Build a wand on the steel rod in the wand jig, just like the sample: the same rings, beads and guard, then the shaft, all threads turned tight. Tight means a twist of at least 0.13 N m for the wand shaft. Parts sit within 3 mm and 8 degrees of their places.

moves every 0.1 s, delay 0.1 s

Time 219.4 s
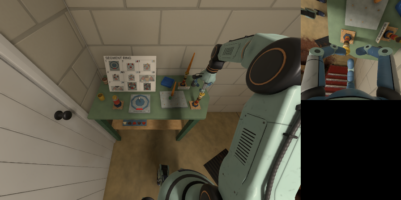C554 R586628367500600500531500595027t500478632i519511633m481511633e566530290

R484501508500482500500
R484500508500482500500
R484500508500482501500
R484500508500482501500
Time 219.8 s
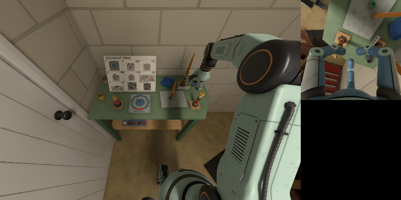C554 R579628371501600500504500600027t500478632i519511633m481511633e563532292

R485500508500483500500
R484500508500482500500
R483500508500482500500
R484500509501482500500
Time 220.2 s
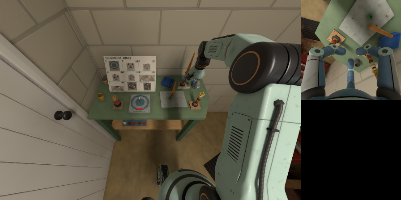C554 R571628375500600500477500597027t500478632i519511633m481511633e560534294

R485500508501482500500
R485499508500482500500
R484499508500482500500
R484498508500483500500
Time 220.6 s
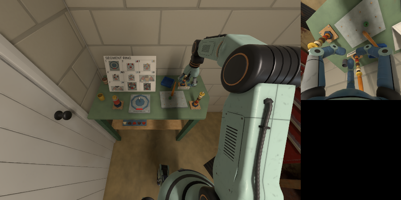C554 R564628379500600500448500585027t500478632i519511633m481511633e556537297

R484498508500482500500
R484498508500482500500
R483497509500483500500
R480495510500485500500
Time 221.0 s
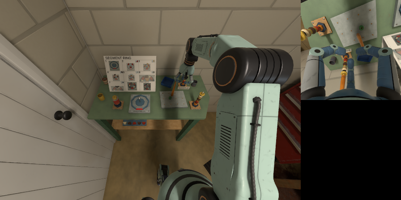C554 R557627382500600500429500570027t500478632i519511633m481511633e554539299

R481499510500489500500
R485505508
R491507505
hold
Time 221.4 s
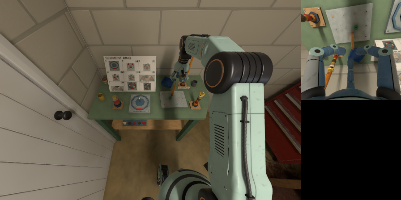C554 R550627386501600500418501558027t500478632i519511633m481511633e551543302

R500501500
hold
R500500500
R500503500500498500500
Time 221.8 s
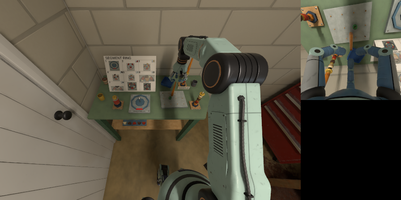C554 R549628387500600500419501558027t500478632i519511633m481511633e550543303

R500508500500494500500
R500513500500490500500
R500516499500487500500
R500517499501485500500
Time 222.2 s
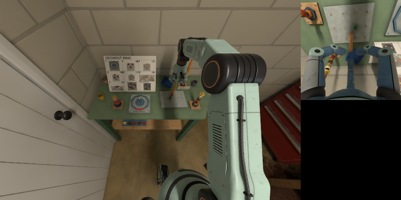C554 R549631387500600500414500551027t500478632i519511633m481511633e550544303

R500517500501485500500
R500518500500485500500
R500517500500485500500
R500521500500489500500
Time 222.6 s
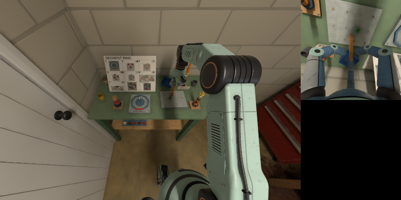C554 R549639386500600500405500530027t500478632i519511633m481511633e550546305

R500526500500495500500
R500525500
R500519500
R500512500
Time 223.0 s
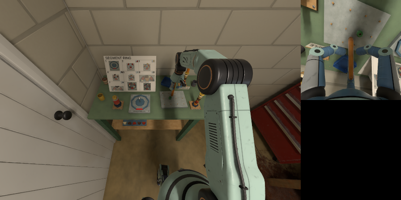C554 R549650386500600500402500519027t500478632i519511633m481511633e550550307

hold
R500501500
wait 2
Rt500505500i496497500m504498500
hold
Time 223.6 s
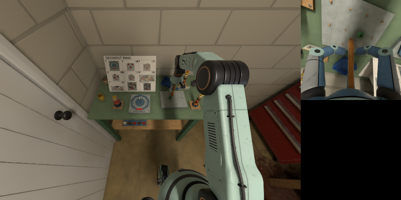C554 R549653386500600500402500519027t500478632i519511633m481511633e550552308

Ri496497500m504498500
Rt500504500i495498500m504498500
Ri495498500m504498500
Rt500504500i495498500m504498500
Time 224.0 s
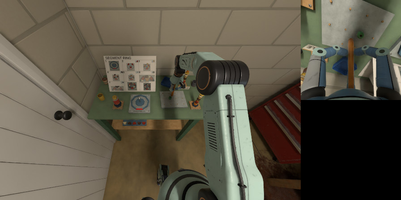C554 R549653386500600500402500519017t500483632i515508633m485508633e550552308

Rt500504500i495497500m504497500
Rt500502500i500499500m501500500
Rt500502498i495497496m505497496
Rt500505495i491494492m509495492
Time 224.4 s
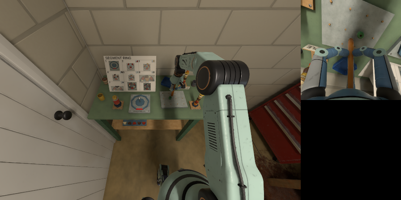C554 R549653387500600500402500519010t500487633i511507634m488507634e550552308

Rt500508493i487493489m513493489
Ri488493491m512493492
R500495500t500508495m511494492
R500487500
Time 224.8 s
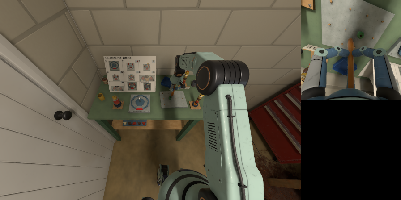C554 R549653386500600500402500519009t500487632i510506632m489506632e550552308

R501477499500498500500
R504468498500495500500
R510466495500490500500
R517468491500485500500
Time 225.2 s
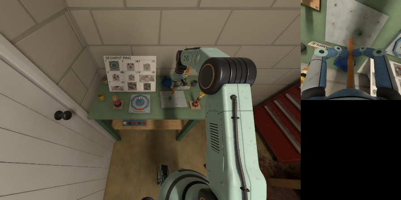C554 R550643386500600500401500516009t500487632i510506632m489506632e551547305

R521472489500482500500
R523474488500481500500
R523475488499482500500
R523475487499482500500
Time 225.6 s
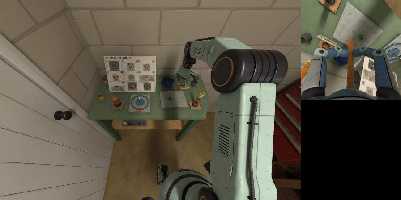C554 R558630382500600501400500490009t500487632i510506632m489506632e555538299

R524475487500482500500
R523475488500482499500
R523475488500482499500
R523476488500482500500
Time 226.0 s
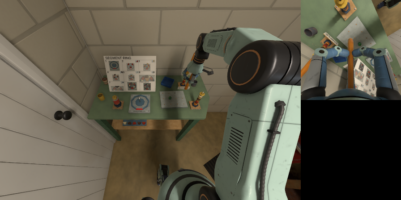C554 R569619376500600501407500463009t500487632i510506632m489506632e559532292

R524476487499482500500
R525476487499482500500
R527479486500482500500
R529484484500483499500
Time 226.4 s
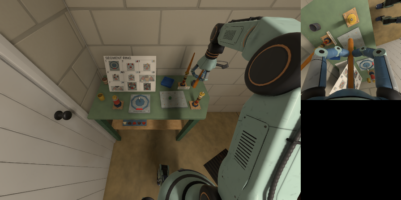C554 R579608370499600500421500439009t500487632i510506632m489506632e562527286

R529489485500487499500
R523495489500494500500
R514499493
R505500497
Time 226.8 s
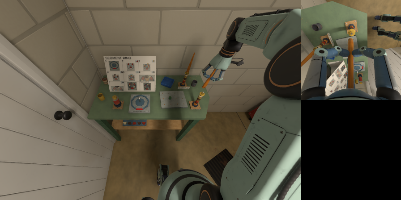C554 R591603364499600501434500425009t500487632i510506632m489506632e566524282

hold
R500500500
hold
R501503500
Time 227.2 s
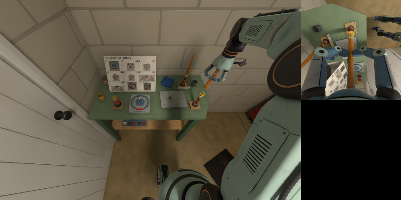C554 R592603363500600500434500425009t500487632i510506632m489506632e566523281

R502509499
R503513499
R503515499
R502515499
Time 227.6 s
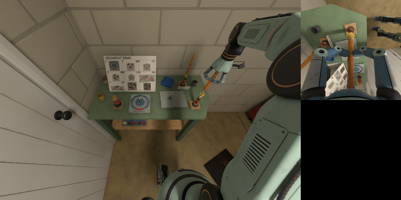C554 R593607362500600500434500425009t500487632i510506632m489506632e567524282

R501511499
R500508499
R500507500
R500506501
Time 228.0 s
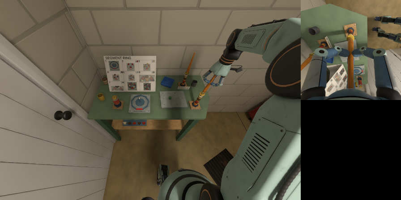C554 R594612362500600500434500425009t500487632i510506632m489506632e567525282

R499505501
R499504500
hold
hold
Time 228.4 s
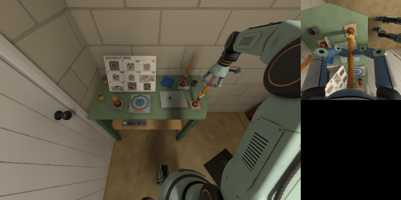C554 R593614362500600500434500425009t500487632i510506632m489506632e568525283

hold
R500500500500503500500t500509494i486493489m513493490
R500501500500522500500t500511493i484492487m515491488
R500501500500542500500t500511492i483491486m516491487
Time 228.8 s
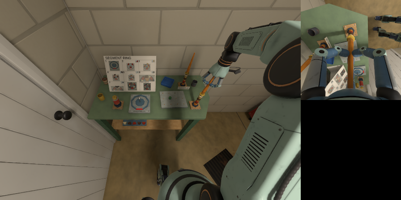C554 R593614362500600500429500430009t500487632i510506632m489506632e568525283

R500502500500551500500
R500502500499553500500
R500501500499553501500
R500501500500553501500
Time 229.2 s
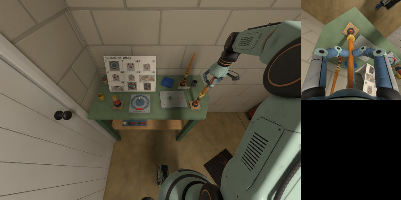C554 R593615362500600500400500499009t500487632i510506632m489506632e567525283

R501501500500553500500
R500501500499553500500
R500501500499553501500
R500501500500552500500
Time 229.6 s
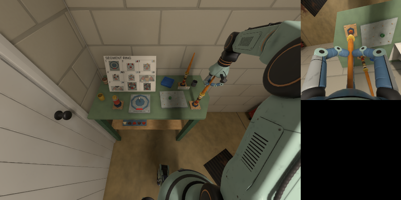C554 R593615362500600500430500572009t500487632i510506632m489506632e567525283

R500501500500552500500
R500501500500552501500
R501501500500553501500
R501501500499553500500
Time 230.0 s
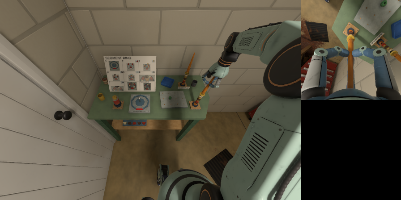C554 R593615362500600501503499600009t500487632i510506632m489506632e568525283

R500501500499553500500
R500501500500552500500
R500500500500553501500
R500500500500553501500
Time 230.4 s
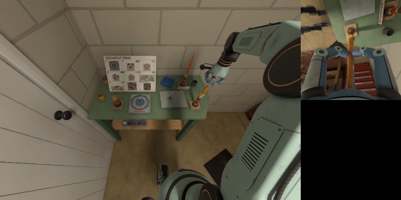C554 R594615362500600500581500559009t500487632i510506632m489506632e568525283

R500500500500553500500
R500500500500552500500
R500500500500553500500
R500501500499554501500
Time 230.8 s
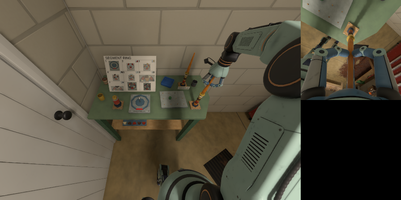C554 R594615362500600501600500492009t500487632i510506632m489506632e567525283

R500501500500552501500
R500500500500552500500
R500500500499553500500
R500501500500553500500
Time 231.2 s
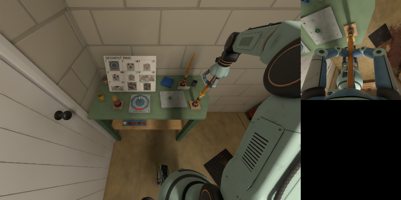C554 R594615362500600500563500422009t500487632i510506632m489506632e567525283

R500501500500552500500
R500500500500548501500
R500500500500530500500
hold
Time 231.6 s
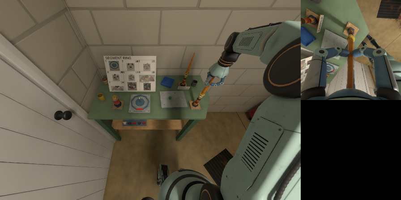C554 R594615362500600500495500400009t500487632i510506632m489506632e568525283

hold
hold
R500500500500497500500t500506496i491496493m508495494
R500500500500491500500t500500501i499500500m501500500
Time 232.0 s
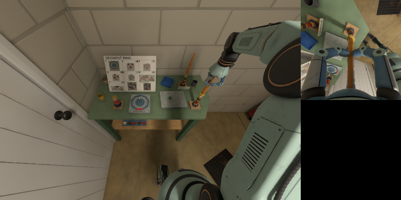C554 R593615362500600500492500400009t500487632i510506632m489506632e567525283

R500500500500473500500t500498500i502501500m498501500
R500500500500455500500t500495500i504502500m497502500
R500501500500448500500i504501500m497502500
R500500500500448500500i503501500m498502500
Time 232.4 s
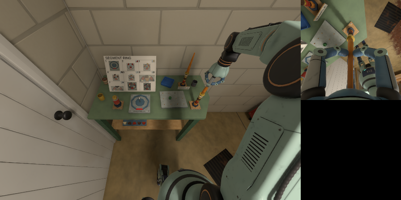C554 R593615362500600500539500408014t500484632i512507632m487507632e567525283

R500500500500445500500i503501500m498501500
R500500500501446500500i502501500m499501500
R500500500501447500500
R500500500500446500500
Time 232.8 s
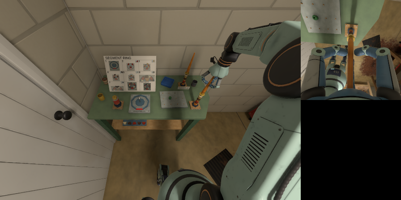C554 R593615362500600501597500477020t500482632i516509632m485509632e567525283

R500500500500446500500m499500500
R500500500500445500500t500500501
R500499500501446499500
R500500500501447499500
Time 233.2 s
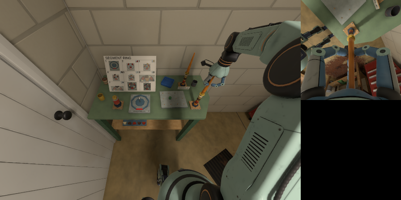C554 R593615362500600500588500547020t500482632i516509632m484509632e568525283

R500500500500447500500
R500500500500445500500
R500500500500446500500
R500500500500447499500
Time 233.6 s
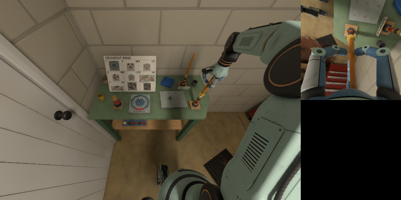C554 R593615362500600501525500597020t500482633i516509632m484509632e567525283

R500500500500446499500
R500500500500446500500
R500500500500445500500
R500500500500446500500
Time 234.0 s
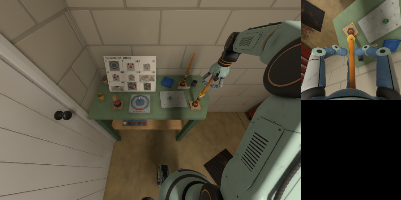C554 R593615362500600500446500584020t500482633i516509632m484509632e568525283

R500500500500447499500
R500500500501447499500
R500499500501446500500
R500500500500446500500
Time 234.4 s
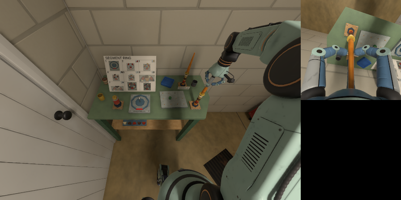C554 R593614362500600501402500518020t500482633i516509632m484509632e567525283

R500500500500446500500
R500500500500446499500
R500500500501446499500
R500500500500451500500
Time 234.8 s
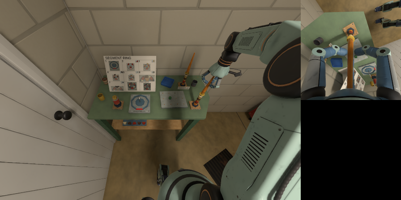C554 R593614362500600500420500439020t500482633i516509632m484509632e567525283

R500500500500469500500
hold
hold
R500500500500500500500
